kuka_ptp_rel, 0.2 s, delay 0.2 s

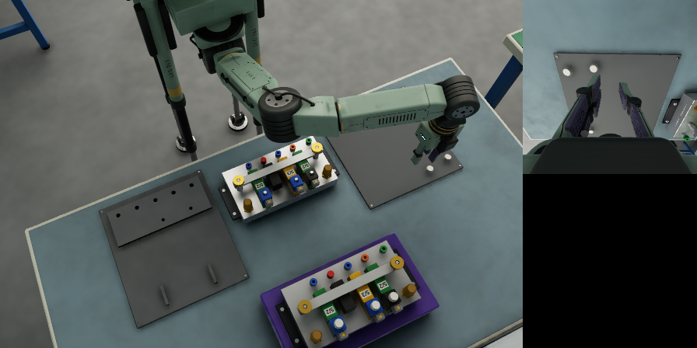R joints 3 111 -87 71 -70 100 -111, 716 336 89, -1 0 -100, 1 -100 0, 30. Torso joints 573. Base. Camera 1079 -246 1149, -41 17 -90, 41 91 -2

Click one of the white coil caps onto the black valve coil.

PTP_REL {A1 -0.61, A2 -1.12, A3 -0.78, A4 -0.14, A5 -0.79, A6 -1.04, A7 0.15}
